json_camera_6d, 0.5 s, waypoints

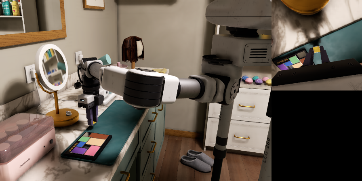R -175 122 936, -1 95 31, 44 -27 86, 23. Camera 444, 1 -95 -30
{"arm": {"position": [-0.175, 0.122, 0.936], "rotation": [-0.900, -0.143, 0.412, 0.436, -0.274, 0.857], "gripper": 0.023}}

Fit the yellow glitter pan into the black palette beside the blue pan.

{"arm": {"position": [-0.170, 0.139, 0.820], "rotation": [-0.954, -0.099, 0.282, 0.299, -0.291, 0.909], "gripper": 0.020}}
